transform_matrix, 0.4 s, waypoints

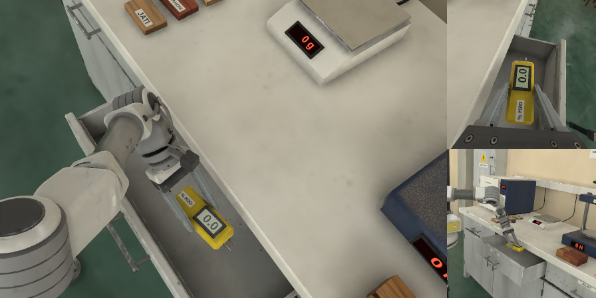R 221 503 838, 63 11 -77, 17 -99 0, 51. Camera 447 345 1632, -35 31 -88, 57 82 5
matrix: 0.757 0.170 0.631 0.221 0.133 -0.985 0.106 0.503 0.640 0.004 -0.768 0.838; gripper: 0.051

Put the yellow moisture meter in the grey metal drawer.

matrix: 0.763 0.103 0.638 0.220 0.081 -0.995 0.064 0.501 0.641 0.003 -0.768 0.748; gripper: 0.041
